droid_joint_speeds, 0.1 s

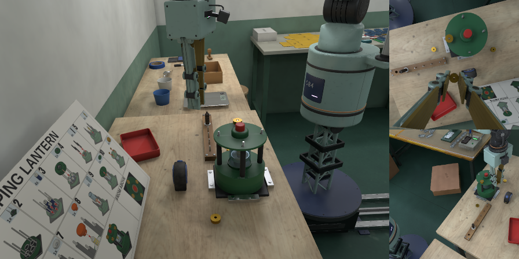R joints -24 42 84 -1 54 -116, 836 351 234, 1 -1 -100, 65 76 0, 23. Torso joints 233. Base. Camera 1050 998 525, -26 -83 -49, -94 33 -6

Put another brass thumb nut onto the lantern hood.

[-0.24, -0.02, 0.00, 0.03, 0.02, -1.08, 0.88, 0.000, 0.000, 0.000, 0.00]
